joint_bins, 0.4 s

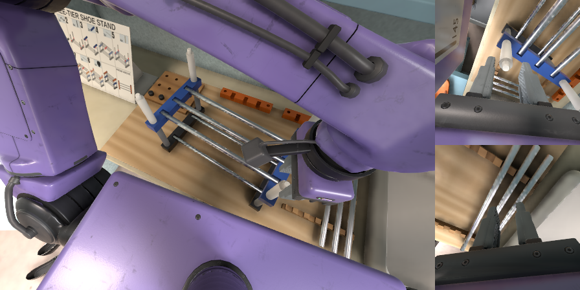R joints 151 57 21 111 90 83 -29, 459 -342 174, 0 0 -100, 59 -81 0, 27. L joints 145 8 86 112 -9 -91 42, 225 -74 326, -1 0 -100, 98 18 -1, 38. Torso joints 738. Base. Head 20 64. Camera 108 21 633, 41 15 -90, 34 -94 0

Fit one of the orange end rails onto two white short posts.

128 128 128 128 128 128 128 73 114 143 108 124 112 123 112 119 128 128 128 128 128 128
